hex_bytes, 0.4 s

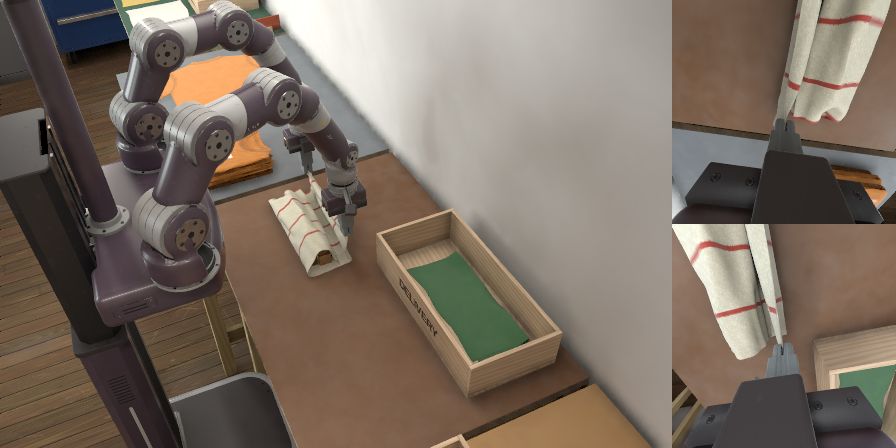R -37 1018 1131, 1 100 1, 93 -1 37, 2. L -143 1021 1394, 0 100 0, -93 1 -37, 3. Base. Camera 1923, -4 66 75, 100 6 0

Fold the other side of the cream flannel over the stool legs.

7FF4B87C7800800800FFF80AB577B4800800800F19800800800
